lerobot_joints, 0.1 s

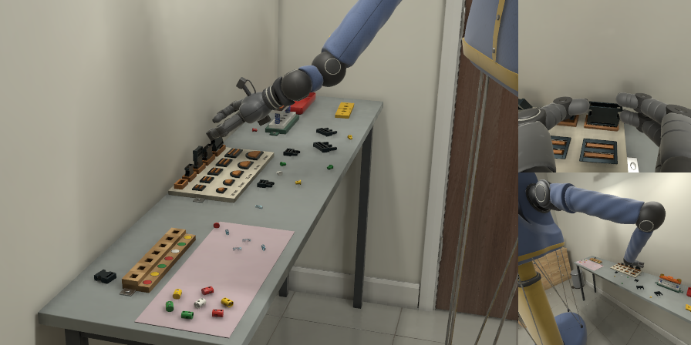R joints -6 78 -46 103 26 -36 168, 631 -722 76, 79 -32 -53, -32 -94 9, 43, tips 0 -35 160, 15 26 158, -15 35 161. Torso joints 881. Base. Camera 648 1337 722, -6 -93 -35, -100 6 1
{"j1.pos": -6.3, "j2.pos": 78.4, "j3.pos": -46.2, "j4.pos": 103.3, "j5.pos": 26.1, "j6.pos": -35.9, "j7.pos": 168.3, "grip.pos": 28, "thumb_x.pos": 0.0, "thumb_y.pos": -35.0, "thumb_z.pos": 159.6, "index_x.pos": 15.2, "index_y.pos": 25.8, "index_z.pos": 158.3, "middle_x.pos": -15.2, "middle_y.pos": 35.4, "middle_z.pos": 161.1, "t1.pos": 880.5, "forward.pos": 0.0, "left.pos": 0.0, "turn_left.pos": 0.0}

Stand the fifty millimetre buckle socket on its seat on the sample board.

{"j1.pos": -6.1, "j2.pos": 77.8, "j3.pos": -46.1, "j4.pos": 102.8, "j5.pos": 26.3, "j6.pos": -35.6, "j7.pos": 167.9, "grip.pos": 18, "thumb_x.pos": 0.0, "thumb_y.pos": -28.1, "thumb_z.pos": 156.8, "index_x.pos": 15.2, "index_y.pos": 26.5, "index_z.pos": 158.6, "middle_x.pos": -15.2, "middle_y.pos": 23.6, "middle_z.pos": 156.2, "t1.pos": 880.5, "forward.pos": 0.0, "left.pos": 0.0, "turn_left.pos": 0.0}
